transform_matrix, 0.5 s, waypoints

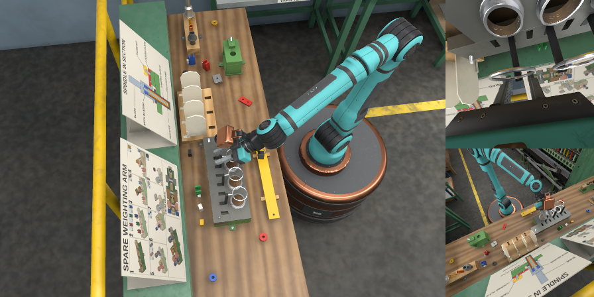R 664 -61 964, 75 -34 -57, 41 91 0, 32. Camera 975 458 2227, -24 -38 -89, -85 53 0
matrix: -0.522 0.413 0.747 0.664 0.238 0.911 -0.337 -0.061 -0.819 0.002 -0.573 0.964; gripper: 0.032

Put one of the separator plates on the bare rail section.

matrix: -0.522 0.413 0.747 0.660 0.238 0.911 -0.338 -0.060 -0.819 0.001 -0.573 0.980
